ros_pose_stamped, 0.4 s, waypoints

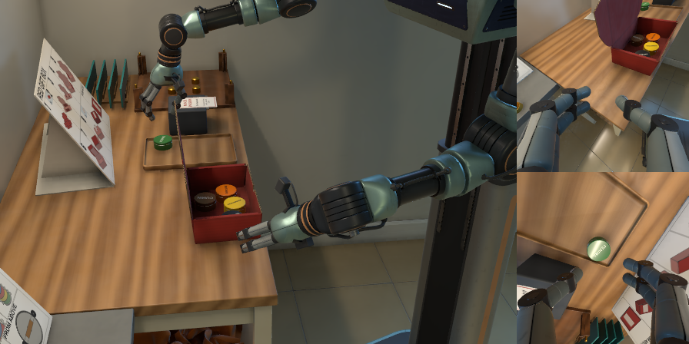R 432 -631 114, 14 -15 -98, 98 18 12, 55, tips 0 -37 145, 12 36 146, -12 36 146. L 486 43 144, 29 -73 -62, -96 -23 -17, 34, tips 0 26 146, 12 -25 147, -12 -25 147. Base. Camera 922 894 834, -40 -77 -50, -89 46 0
right_pose: {position: {x: 0.4320, y: -0.6312, z: 0.1142}, orientation: {x: 0.641, y: 0.761, z: -0.011, w: 0.104}}
right_gripper: {position: 0.0552}
right_thumb: {thumb_x: 0.0000, thumb_y: -0.0367, thumb_z: 0.1452}
right_index: {index_x: 0.0115, index_y: 0.0357, index_z: 0.1463}
right_middle: {middle_x: -0.0115, middle_y: 0.0355, middle_z: 0.1463}
left_pose: {position: {x: 0.4865, y: 0.0427, z: 0.1443}, orientation: {x: 0.684, y: -0.584, z: 0.387, w: 0.203}}
left_gripper: {position: 0.0343}
left_thumb: {thumb_x: 0.0000, thumb_y: 0.0263, thumb_z: 0.1456}
left_index: {index_x: 0.0115, index_y: -0.0247, index_z: 0.1470}
left_middle: {middle_x: -0.0115, middle_y: -0.0254, middle_z: 0.1466}
base: {forward: 0.0000, left: 0.0000, turn_left: 0.000}

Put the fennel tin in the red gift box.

right_pose: {position: {x: 0.4339, y: -0.6357, z: 0.0745}, orientation: {x: 0.646, y: 0.755, z: -0.014, w: 0.107}}
right_gripper: {position: 0.0555}
right_thumb: {thumb_x: 0.0000, thumb_y: -0.0365, thumb_z: 0.1453}
right_index: {index_x: 0.0115, index_y: 0.0353, index_z: 0.1460}
right_middle: {middle_x: -0.0115, middle_y: 0.0352, middle_z: 0.1463}
left_pose: {position: {x: 0.4863, y: 0.0428, z: 0.1443}, orientation: {x: 0.684, y: -0.584, z: 0.387, w: 0.204}}
left_gripper: {position: 0.0346}
left_thumb: {thumb_x: 0.0000, thumb_y: 0.0264, thumb_z: 0.1458}
left_index: {index_x: 0.0115, index_y: -0.0248, index_z: 0.1469}
left_middle: {middle_x: -0.0115, middle_y: -0.0262, middle_z: 0.1468}
base: {forward: 0.0000, left: 0.0000, turn_left: 0.001}
